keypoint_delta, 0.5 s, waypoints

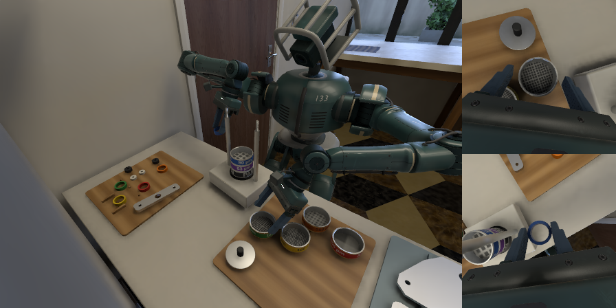R -63 396 715, -36 91 -21, -50 1 87, 41. L 76 506 395, -56 81 -16, -28 1 96, 87. Base. Camera 573, -3 59 81, 100 4 0

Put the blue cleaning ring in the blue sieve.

R602503443502494490495494470 L500500500500499500500500500 B500500500
